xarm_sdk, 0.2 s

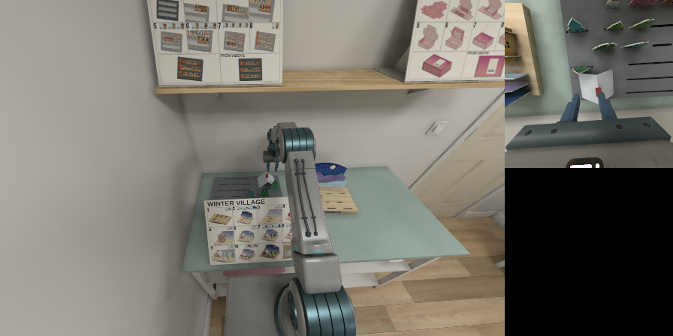R 704 -1 143, 0 0 -100, -2 100 0, 34. Base. Head -3 43. Camera 6 146 810, 73 -4 -68, -5 -100 0
arm.set_servo_cartesian([703.6, -1.4, 142.8, -179.9, -0.3, -179.0])
arm.set_gripper_position(264)
base.move(0.0, 0.0, 0.0)
head.move(-2.8, 43.0)

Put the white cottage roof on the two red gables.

arm.set_servo_cartesian([716.6, 19.0, 118.6, -179.9, 0.1, -178.7])
